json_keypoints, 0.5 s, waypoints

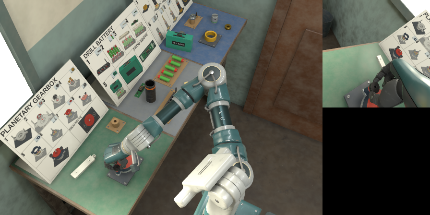R 476 -102 88, 0 0 -100, 87 49 1, 10, tips 14 29 124, 16 64 125, 7 44 70, -10 40 62, -21 39 56. Base. Camera 38 311 1265, 29 -51 -81, -88 -47 -2
{"arm": {"points": [475.2, -102.6, 207.7, 462.9, -109.4, 87.6, 488.5, -94.8, 87.8], "thumb": [13.6, 29.3, 123.6], "index": [16.2, 64.0, 125.1], "middle": [6.7, 43.5, 69.9], "ring": [-9.8, 39.9, 62.2], "little": [-20.9, 39.3, 56.4]}, "base": [0.0, 0.0, 0.000]}

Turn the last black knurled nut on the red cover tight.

{"arm": {"points": [476.3, -102.9, 208.7, 467.4, -97.7, 88.7, 485.2, -106.8, 88.7], "thumb": [17.0, 44.2, 119.2], "index": [18.3, 48.6, 119.6], "middle": [6.8, 43.6, 64.0], "ring": [-9.8, 39.9, 58.3], "little": [-21.1, 40.4, 52.4]}, "base": [-0.1, -0.2, 0.000]}
